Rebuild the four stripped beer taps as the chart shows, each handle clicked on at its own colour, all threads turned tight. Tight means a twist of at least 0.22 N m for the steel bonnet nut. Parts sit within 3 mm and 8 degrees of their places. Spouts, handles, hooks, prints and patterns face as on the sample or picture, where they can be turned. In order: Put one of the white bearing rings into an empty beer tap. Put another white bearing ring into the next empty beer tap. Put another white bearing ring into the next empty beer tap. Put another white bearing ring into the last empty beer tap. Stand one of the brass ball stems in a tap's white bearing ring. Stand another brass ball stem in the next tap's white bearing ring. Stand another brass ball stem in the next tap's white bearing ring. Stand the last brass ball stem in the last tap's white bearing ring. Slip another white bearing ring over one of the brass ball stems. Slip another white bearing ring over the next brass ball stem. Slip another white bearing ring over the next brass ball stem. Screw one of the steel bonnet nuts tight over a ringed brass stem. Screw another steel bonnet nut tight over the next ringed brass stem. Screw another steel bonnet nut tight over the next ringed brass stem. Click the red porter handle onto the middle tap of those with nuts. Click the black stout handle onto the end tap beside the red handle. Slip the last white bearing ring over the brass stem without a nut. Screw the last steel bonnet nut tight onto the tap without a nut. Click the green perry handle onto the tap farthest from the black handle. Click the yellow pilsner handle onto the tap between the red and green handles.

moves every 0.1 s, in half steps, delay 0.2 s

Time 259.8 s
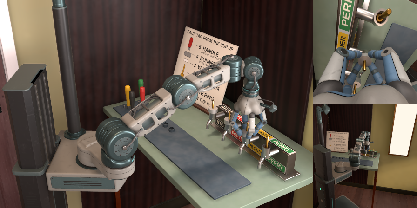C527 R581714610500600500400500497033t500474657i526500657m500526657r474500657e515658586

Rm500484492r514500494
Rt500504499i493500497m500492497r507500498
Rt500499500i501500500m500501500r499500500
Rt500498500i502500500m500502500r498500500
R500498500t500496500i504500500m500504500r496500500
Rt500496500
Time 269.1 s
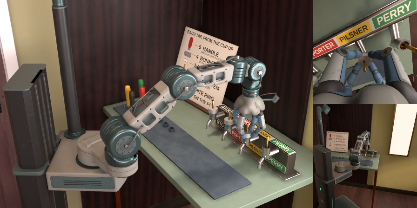C527 R581714610500600500431500428033t500474657i525500657m500526657r473500657e515648581

hold
hold
R498500501500500500500
hold
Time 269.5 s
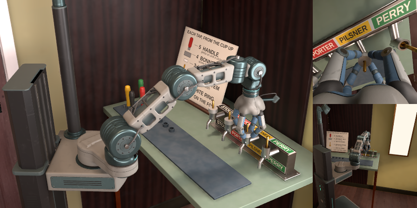C527 R581714610500600500435500424033t500474657i525500657m500526657r473500657e515648581

R498500501500518500500
R498500501500554500500
R498500501500560500500
R498500501500534500500
hold
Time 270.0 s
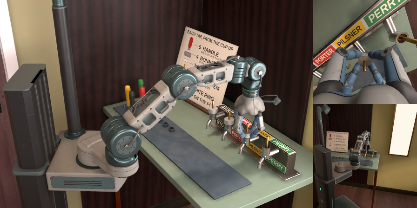C527 R581714610500600500416500445033t500474657i526500657m500526657r474500657e515647581

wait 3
Rt500505498i492500497m500492497r508500497
Rt500499500i501500500m500499500r500500499
R500496500t500498500i502500500m500502500r498500500
R500494500500500500500t500496500i504500500m500504500r496500500
R500484500500490500500r496500500
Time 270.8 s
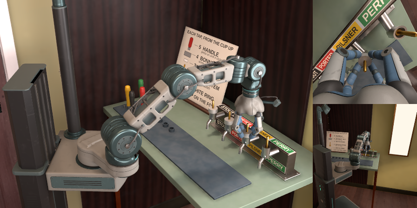C527 R581714610500600500414500449034t500474657i526500657m500527657r474500657e515647581

R500470500500476500500t500497500m500503500
R500450500500456500500i502500500
R498436501499440498500t500498500i502500500m500502500e496478511
R491436508499432498500e489462519
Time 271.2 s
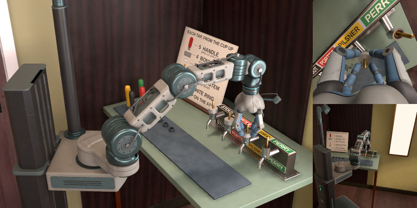C527 R581711610500600500419500441041t500470657i530500657m500530658r469500657e515646581

R479446519498426501500r499500501e482456519
R466464535498414501500e475460517
R452478549498408501500e467468514
R440484559500416500500e464476513
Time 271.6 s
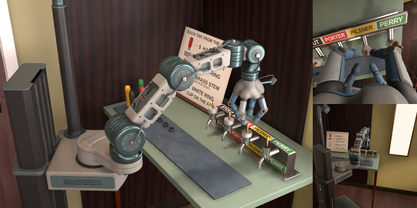C527 R578696613500600500464500407045t500468657i532500657m500532658r468500657e511638585

R430488567501428502500e460476514
R428490573500432503500e463480517
R425488576500430500500
R422494576500424500500
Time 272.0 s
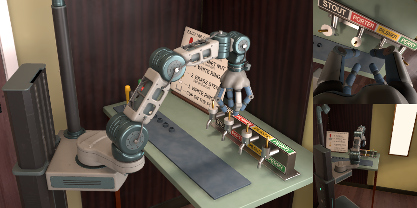C527 R566694624500600500518500402045t500468657i532500657m500532658r468500658e504633587

R422496578498420501500
R425496579500418503500
R424498577501418502500
R423500573500416500500
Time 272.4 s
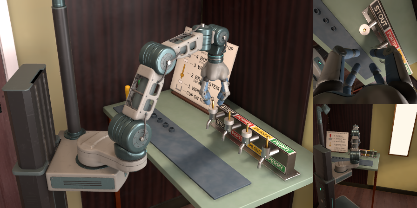C527 R550692641501600500568499427045t500468657i532500657m500532658r468500658e497630592

R422500576500414500500
R422502578500414503500
R425502576500414503500
R425504576500414500500
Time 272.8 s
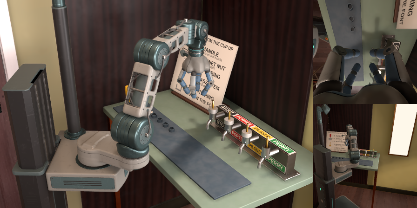C527 R533692657501600500598499482045t500468657i532500657m500532658r468500658e492629598

R424506577500416500500
R422506576500416500500
R425506576501418502500
R424508577501420502500
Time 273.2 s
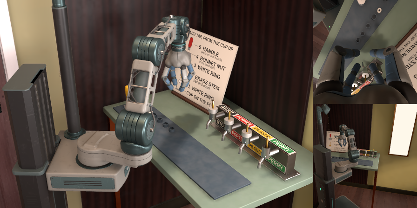C527 R516693674500600499589500545045t500468657i532500657m500532658r468500658e489629607

R424512577500422500500
R422514576500426500500
R424516574501428502500
R429520571501434502500
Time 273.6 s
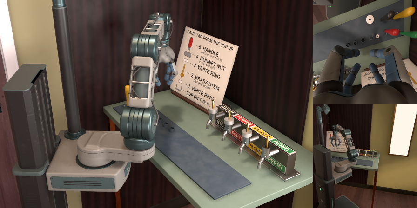C527 R499695691500600499547501588045t500468657i532500657m500532658r468500658e486632620

R433524567502442499500e476530563
R444528555502454499500
R457530540503464500500
R479528522501480502500
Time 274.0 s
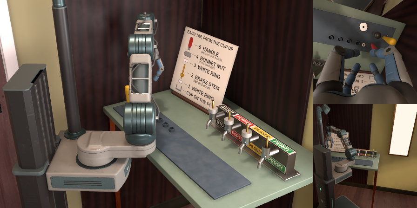C527 R482700708500600499494501600045t500468657i532500657m500532658r468500658e480638637

R493522508
R498514501
hold
hold
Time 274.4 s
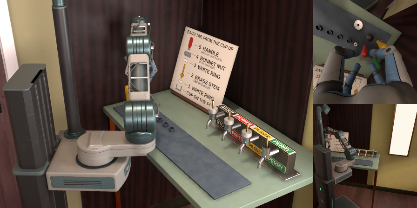C527 R477705712500600499481501598045t500468657i532500657m500532658r468500658e479640640

hold
hold
R503524500t500504501i496500501m500495500r505500500
R503550500
R503560500502500499500t500504500i496500500m500496500
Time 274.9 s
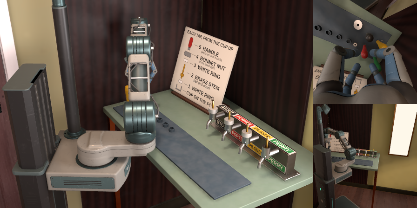C527 R477706712500600500482500598045t500468657i532500657m500532658r468500658e479640640

R500558500t500507497i489500496m500489496r512500496
R499556498t500501500i499500500m500499500r501500500
R500552500m500501500
R500546500
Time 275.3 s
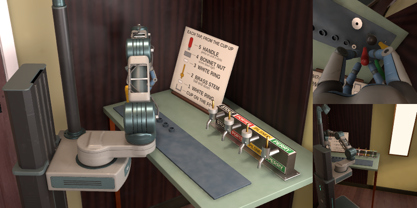C527 R478719712500600500482500598031t500475656i525500656m500524656r476500656e479643641

R500540500
R500532500i501500500
R500524500r499500500
R499514498
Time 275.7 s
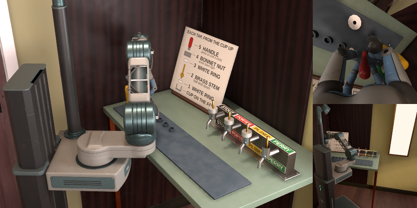C527 R478728712500600500482500598035t500473658i527500658m500527657r473500657e479645642

R499508498
hold
hold
hold
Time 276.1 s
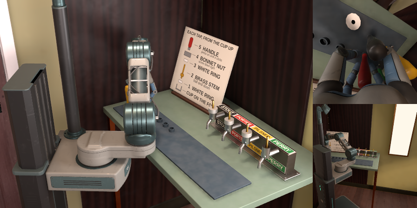C527 R478732712500600500482500598036t500473658i527500658m500527657r473500658e479647643

hold
R503500500t500513500i488500500m500489500r512500500
hold
Rt500513499i488500500m500489500r512500500
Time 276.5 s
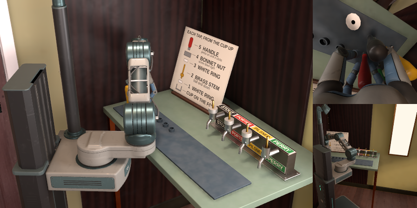C527 R478732712500600500482500598036t500473658i527500658m500527657r473500658e479647643

Rt500506499m500495500
Rt500502499i498500499m500499499r502500499
Rt500508495i488500493m500488493r512500493
Rt500515491i477500486m500477486r522500486
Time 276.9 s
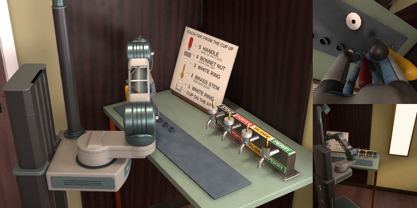C527 R478732712500600500482500598015t500485658i517500658m500519658r483500658e479647643

Rt500519488i472500481m500471481r528500481
hold
R500496500m500472482
R500486500t500517490
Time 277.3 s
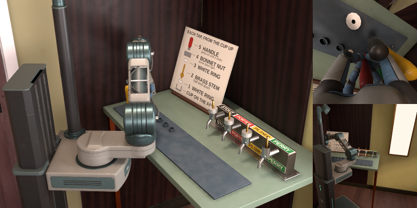C527 R478732712500600500482500598011t500487656i515500657m500517657r485500657e479647643

R500470500e499500493
R500448500e501492494
R502430496
R511414488
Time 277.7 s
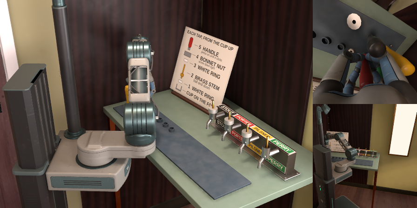C527 R478729713500600500482500598011t500487656i515500657m500517657r485500657e479646642

R524408478
R541414464
R555426453
R563438444
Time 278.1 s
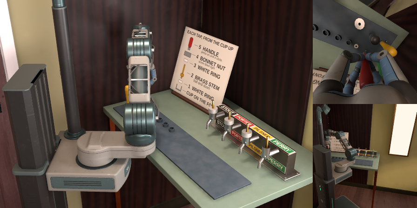C527 R480711710500600501482499598011t500487656i515500657m500517657r485500657e480640638

R568446437
R572454437
R574462435
R575468434
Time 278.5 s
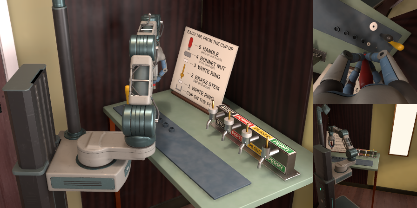C527 R494697699500600501482499598011t500487656i515500657m500517657r485500657e485634626

R576472431
R578476431
R578478431
R577482430e526500459
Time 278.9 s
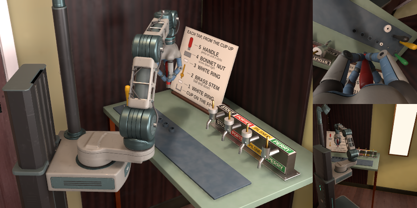C527 R512689682500600501482499598011t500487656i515500657m500517657r485500656e490630612

R577486430e524500460
R580488430e524494466
R578490431e519490469
R581492432e523496474
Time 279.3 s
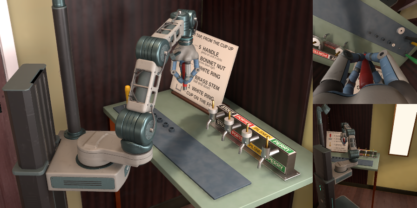C527 R527686669500600500482500598011t500487656i515500657m500517656r485500656e494629605

R580494430e525500477
R580496430t500517491i473501483m500471482r527501483e525504480
R578500431i473501483r527501483e529506482
R577504433i473501483r527501483e533512484
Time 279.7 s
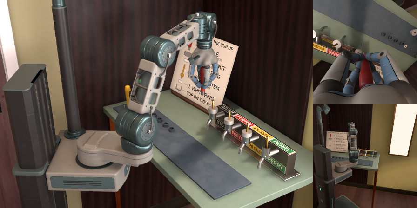C527 R547685652500600501482499598011t500487656i515500657m500517656r485500656e499628598

R573508438i473501482r527501482e537514485
R559514449i473501482r527501482e535522482
R544518462i473501482r527501482e529524482
R525520477i473501482r527501482
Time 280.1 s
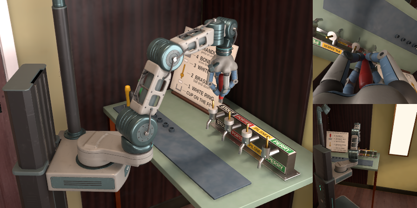C527 R561686639500600500482500598011t500487657i515500657m500517657r485500657e505629595

R511518494i473501482r527501482
R501512502i473501482r527501482
Ri473502482m500471481r527502483
Ri473502482r527502483
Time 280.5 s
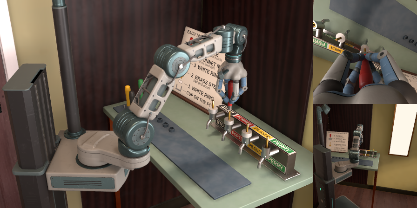C527 R567691634500600500482500598011t500487657i515500657m500517657r485500657e509634592

Ri473502482r527502483
Ri473502482r527502482
Ri473502482r527502482
R502504499i473502482r527502482
R502508499i473502482r527502483
R499510498i473502482r527502483
